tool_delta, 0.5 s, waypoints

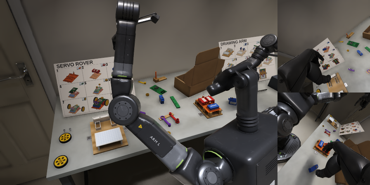R 520 511 777, 0 100 -1, -96 -1 -29, 70, tips 15 4 124, 24 89 125, 6 89 125, -10 40 66, -22 40 59. L -60 306 699, -2 100 -1, 29 0 -96, 37, tips 15 -11 124, 15 -83 125, 6 -43 74, -10 -40 66, -21 -39 59. Base. Camera 667, -2 57 82, 100 4 0

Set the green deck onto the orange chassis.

R500500501t500500500i500500500m500499500r500500500l500500499 L536471543501494519484t500490500i500511500m500500499r500500500l500500500 B500500500
